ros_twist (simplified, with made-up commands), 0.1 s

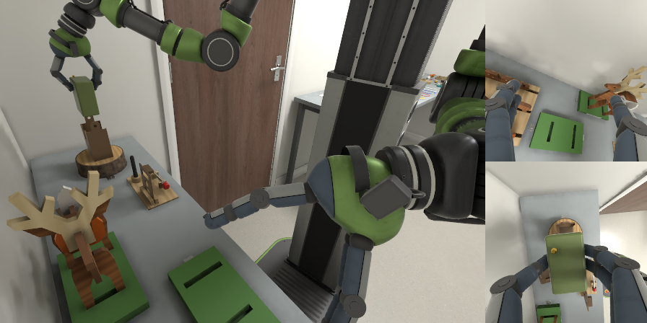R 459 -646 1100, -5 -22 -97, -99 17 2, 40, tips 0 -28 145, 12 29 147, -12 29 147. L 585 122 1095, 72 -31 -62, -3 -91 41, 126, tips 0 75 145, 12 -74 147, -12 -74 147. Base. Camera 715 191 1312, -66 -54 -52, -65 76 5

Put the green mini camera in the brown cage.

right_twist: {linear: {x: -0.008, y: -0.052, z: -0.030}, angular: {x: 0.01, y: 0.11, z: -0.11}}
right_gripper: {position: 0.025}
right_thumb: {thumb_x: 0.000, thumb_y: 0.000, thumb_z: 0.000}
right_index: {index_x: 0.000, index_y: 0.000, index_z: 0.000}
right_middle: {middle_x: 0.000, middle_y: 0.000, middle_z: 0.000}
left_twist: {linear: {x: 0.000, y: 0.000, z: 0.000}, angular: {x: 0.00, y: 0.00, z: 0.00}}
left_gripper: {position: 0.126}
left_thumb: {thumb_x: 0.000, thumb_y: 0.000, thumb_z: 0.000}
left_index: {index_x: 0.000, index_y: 0.000, index_z: 0.000}
left_middle: {middle_x: 0.000, middle_y: 0.000, middle_z: 0.000}
cmd_vel: {linear: {x: 0.000, y: 0.000}, angular: {z: 0.00}}
